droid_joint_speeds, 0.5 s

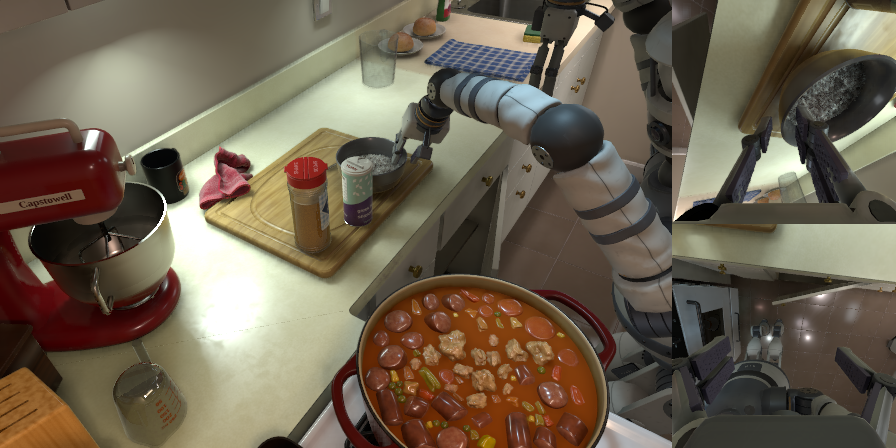R joints 168 28 79 80 -39 -115 59, 310 -139 248, 0 0 -100, 0 -100 0, 120. L joints 161 2 39 75 -27 -47 -26, 543 -5 94, 41 -28 -87, 85 45 26, 30. Torso joints 398. Camera 194 865 687, 40 -65 -64, -87 -49 -5

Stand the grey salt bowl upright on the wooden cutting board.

[0.00, 0.00, 0.00, 0.00, 0.00, 0.00, 0.00, 0.00, 0.07, -0.01, 0.08, -0.32, 0.08, -0.37, -0.09, 0.58, 0.000]
